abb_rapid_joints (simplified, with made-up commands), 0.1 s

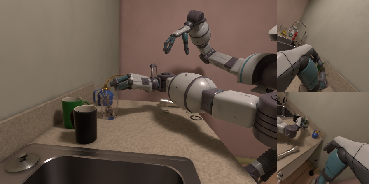R joints 62 101 17 122 102 -89 35, 509 -436 312, 0 0 -100, 100 0 0, 119, tips 21 -14 152, 30 130 154, 6 130 155. L joints 117 11 -85 90 -3 -90 149, 944 -156 128, 86 -37 -36, -48 -82 -31, 10, tips 24 -36 133, 26 -79 136, 9 -53 87. Torso joints 283. Camera 990 509 262, -23 -95 -22, -97 23 4
T_ROB_R: MoveAbsJ [61.6,100.7,17.0,122.3,101.7,-88.9,34.8], v10, fine, tool0;
T_ROB_R: g_MoveTo 119.0;
T_ROB_R: Set_thumb [21.3,-13.6,151.9];
T_ROB_R: Set_index [29.9,129.6,153.6];
T_ROB_R: Set_middle [5.7,130.3,154.5];
T_ROB_L: MoveAbsJ [117.3,10.6,-84.9,89.5,-3.1,-90.3,148.8], v10, fine, tool0;
T_ROB_L: g_MoveTo 10.4;
T_ROB_L: Set_thumb [24.1,-35.5,133.2];
T_ROB_L: Set_index [26.1,-79.4,135.5];
T_ROB_L: Set_middle [8.9,-53.3,87.2];
Set_torso [283.0];

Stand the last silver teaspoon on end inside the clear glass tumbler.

T_ROB_R: MoveAbsJ [61.7,100.5,16.9,122.3,101.6,-89.0,34.8], v10, fine, tool0;
T_ROB_R: Set_thumb [21.3,-13.5,151.9];
T_ROB_R: Set_index [30.0,129.5,153.6];
T_ROB_L: MoveAbsJ [119.3,11.9,-83.1,93.5,-0.9,-93.0,146.5], v300, fine, tool0;
T_ROB_L: g_MoveTo 23.9;
T_ROB_L: Set_thumb [24.1,-25.6,133.7];
T_ROB_L: Set_index [24.6,-90.4,135.0];
T_ROB_L: Set_middle [8.8,-54.4,92.1];
